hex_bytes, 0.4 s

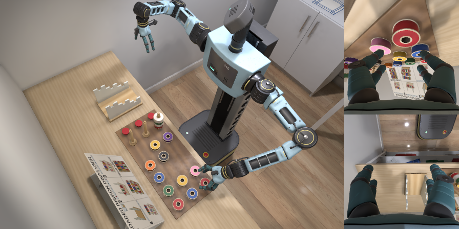R -122 1045 1121, 0 100 0, 59 0 -81, 112, tips 19 -66 131, 19 66 131, -19 66 131, -19 -66 131. L 210 1257 373, -65 76 0, 1 1 -100, 72, tips 19 44 131, 19 -44 131, -19 -44 131, -19 44 131. Base. Camera 1333, 3 86 52, 100 -4 0

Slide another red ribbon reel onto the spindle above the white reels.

80080080080080080000080080080080080080080080080080080080082281B8007FD8157FB59C800800800800800800800800800800800800800800800
